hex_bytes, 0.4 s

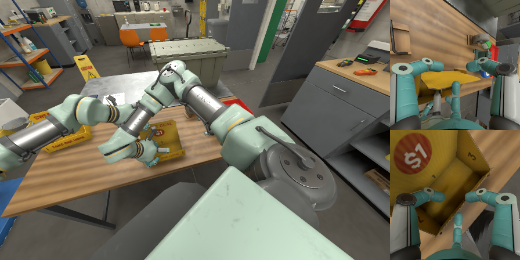R -162 519 344, 31 81 49, 53 28 -80, 45, tips 0 -29 133, 25 15 133, -24 23 132. L -228 395 437, 34 70 63, 33 -71 62, 45, tips 0 31 133, 27 -16 133, -25 -12 131. Base. Head -45 47. Camera 1406, 0 73 68, 100 0 0

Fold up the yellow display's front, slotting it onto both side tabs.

7F588A787800800800B418007E87F181780D7FF7D27D47FF8198497E8800800800D9280078D7C87488697A693B97377F800800800800800
